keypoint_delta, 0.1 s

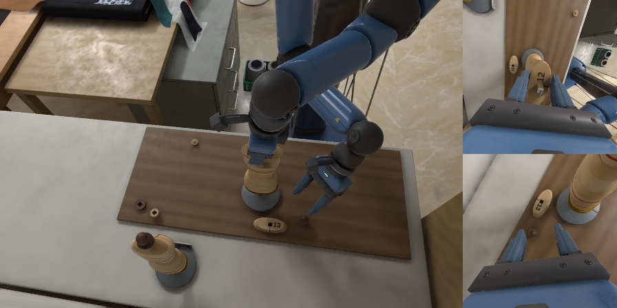R 140 800 295, -49 81 -32, -49 5 87, 57. L 16 620 348, -12 99 12, 15 -10 98, 44. Base. Camera 891, -6 88 48, 100 6 0

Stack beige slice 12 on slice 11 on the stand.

R500507441466505534490489545 L499519500499501494501500506 B500500500
